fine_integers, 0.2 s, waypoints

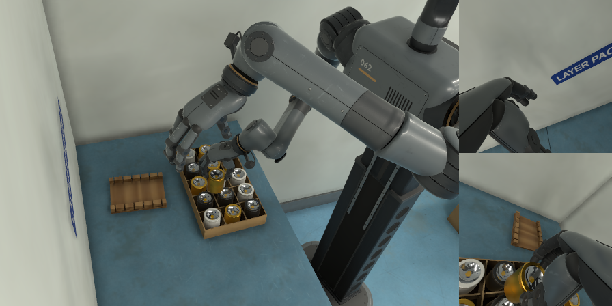R 397 -265 157, 1 0 -100, 70 -71 1, 45, tips 16 15 124, 26 77 125, 6 77 125, -13 42 57. L 621 -19 614, 0 0 -100, -100 0 0, 96, tips 17 13 122, 29 -106 123, 6 -107 125, -18 -107 121. Base. Camera 928 470 1186, -43 -55 -71, -84 53 9
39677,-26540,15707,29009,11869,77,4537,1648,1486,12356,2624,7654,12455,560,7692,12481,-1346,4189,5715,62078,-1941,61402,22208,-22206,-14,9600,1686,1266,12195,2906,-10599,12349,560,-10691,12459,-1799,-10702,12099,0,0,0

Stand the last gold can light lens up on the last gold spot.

31831,-32523,15061,29421,10707,-28,3136,1856,3487,12048,2530,6624,12317,560,6658,12244,-1330,4154,5742,62008,-1924,61410,22221,-22211,-1,9600,1684,1264,12196,2906,-10599,12349,560,-10691,12459,-1799,-10702,12099,-35,0,0
